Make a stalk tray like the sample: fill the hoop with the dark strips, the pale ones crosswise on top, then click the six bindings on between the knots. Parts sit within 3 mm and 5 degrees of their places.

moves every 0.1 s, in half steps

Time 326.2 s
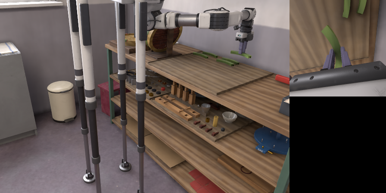C526 R656610616502600500582499557019e592550549

R369500472
R371502471
R376502471
R390504474
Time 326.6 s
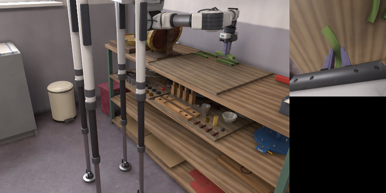C526 R627610610502600500582499557019e580548533

R407504480
R436508487
R460512493
R481512497499500503500
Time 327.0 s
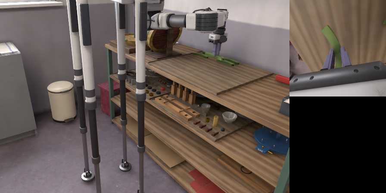C526 R613611607501600500582499557019e573548526

hold
hold
hold
B499501500
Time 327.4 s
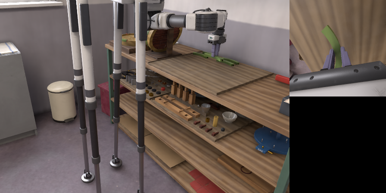C526 R612612607500600500582500557019e573548526

B496503502
B490509505
B482515510
B474522514
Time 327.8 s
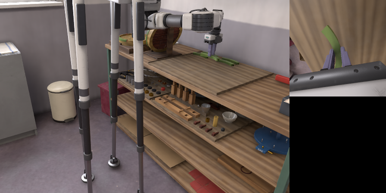C526 R606612611500600500581500559019e569548529

B466527518
B460533520
B456536523
B452540525
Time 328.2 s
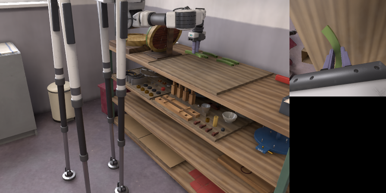C526 R582612625500600500577500564019e552548541

B449541527
B447543527
B447543527
B448542527
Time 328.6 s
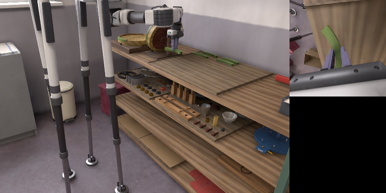C526 R551612642500600500572500569019e528548555

B451540526
B454537524
B459534521
B464529519
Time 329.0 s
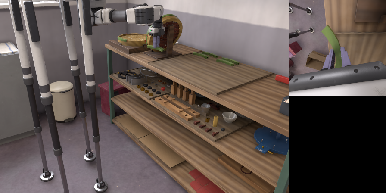C526 R523612654500600500567500574019e505548566

R502500499 B471524516
B478518512
B486512507
B493506503
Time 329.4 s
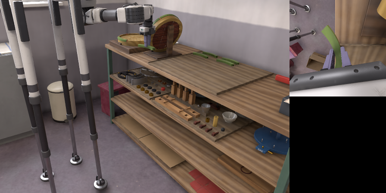C526 R511611658501600500565500576019e493548571

hold
hold
hold
hold
hold
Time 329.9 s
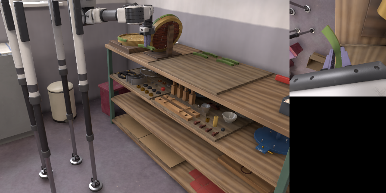C526 R511612659500600500565500576019e493548571

R483494511
R463488526500502500500
R436488550500510500500
R416492569500520500500
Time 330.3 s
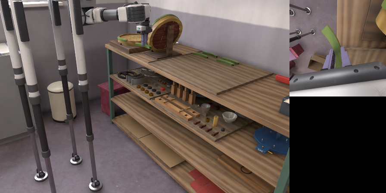C526 R506610662500600500566500575019e495547575

R404498587500534500500
R405500595501544502500
R413500603501548502500
R424500609501548502500e538494634
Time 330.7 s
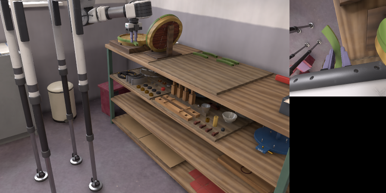C526 R487610680500600500582500557019e504543595

R439500620500550500500e530498646
R457500628500550500500
R483500632502550499500
R507500633502550499500
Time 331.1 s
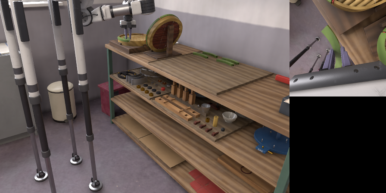C526 R476610705500600499597501526019e508543625

R534498629502550499500
R554498625502550499500
R572498617502550499500
R586498609502548499500
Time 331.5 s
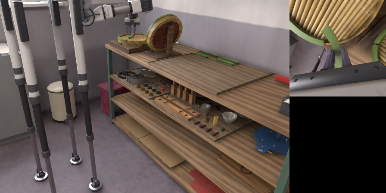C526 R485610733499600499599501486019e505543647

R597500599502546499500
R600504591501540497500
R594512576501528497500
R581518560501514497500
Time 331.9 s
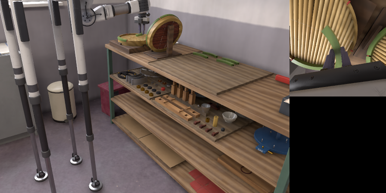C526 R503611752499600499592500460019e499547663

R556526535
R529528514
R513520501502500499500
hold
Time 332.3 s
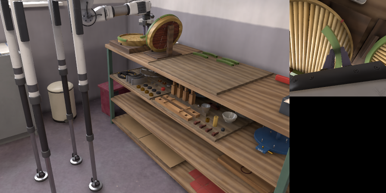C526 R510615757500600499591500458019e496550668

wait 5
R502500499
hold
hold
hold
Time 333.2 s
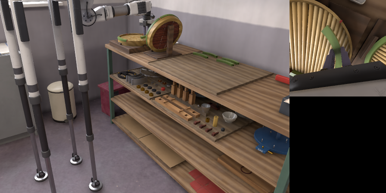C526 R511616756500600500591500458019e496551668

R530502488500502500500
R555506475
R555508475
R531510485
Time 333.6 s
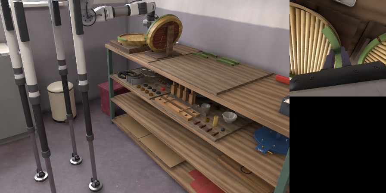C526 R520617752499600500590501457019e498551666

R513512495501500497500
R504514498
R498510501
R498510501
R496510502
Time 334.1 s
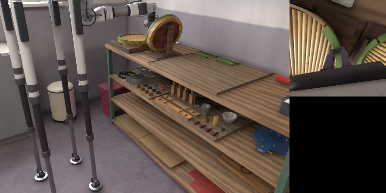C526 R520618752500600500590500457019e498552665

R494512502
hold
R494514502
R496518502
R496522502
R498522501
hold
